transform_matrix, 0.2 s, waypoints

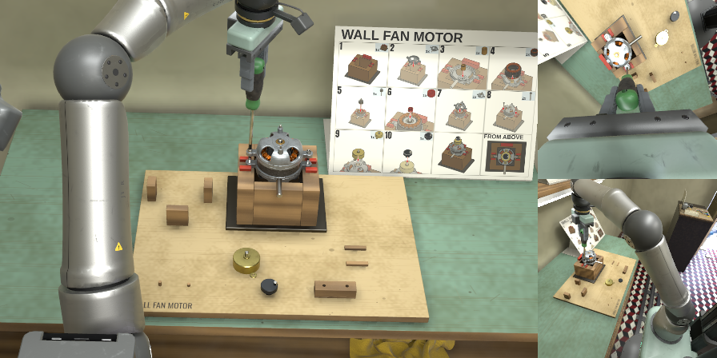R 565 -184 321, 5 1 -100, -88 47 -4, 32. Base. Camera -701 -164 1191, 76 -3 -65, -1 -100 4
matrix: -0.473 -0.880 0.052 0.565 -0.881 0.474 0.006 -0.184 -0.030 -0.043 -0.999 0.321; gripper: 0.032
base: 0.000 0.000 0.000

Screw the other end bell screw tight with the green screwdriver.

matrix: -0.678 -0.733 0.053 0.565 -0.734 0.679 0.005 -0.184 -0.040 -0.035 -0.999 0.322; gripper: 0.022
